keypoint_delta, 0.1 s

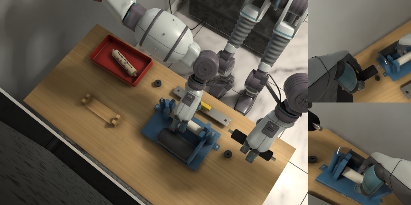R 47 1089 373, -5 99 -9, -61 -10 -78, 32, tips 22 32 153, 30 84 154, 6 85 154. L 250 971 251, 0 100 0, 61 0 80, 29, tips 21 -33 153, 30 -82 155, 6 -82 155. Base. Camera 1142, -6 92 38, 100 7 0

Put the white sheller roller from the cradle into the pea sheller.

R500481500506501507495499493t500495500i500505500m500505500 L500499500491500488510500513t501486497i500507498m500505498 B500500500
